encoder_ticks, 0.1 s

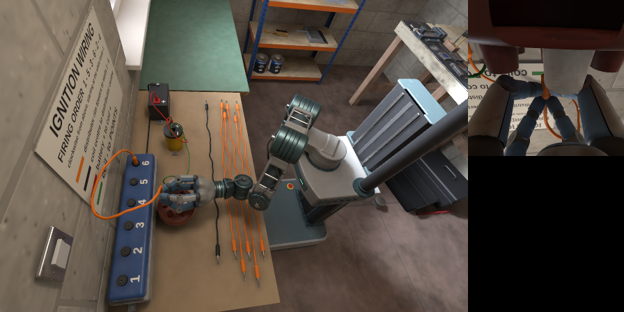R joints 39 -93 64 99 85 -39 27, 713 154 999, 99 6 11, -12 72 68, 13, tips 0 -19 155, 19 0 156, 0 13 158, -14 0 158. Torso joints 576. Base. Camera 638 479 1715, -20 -53 -83, -98 15 14
2488,988,2780,3169,3010,1603,2352,13,0,-19,155,19,0,156,0,13,158,-14,0,158,576,0,0,2048

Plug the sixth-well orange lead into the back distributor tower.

2539,941,2808,3113,2987,1601,2315,0,0,-7,150,0,0,145,0,-12,142,11,0,142,576,0,0,2048
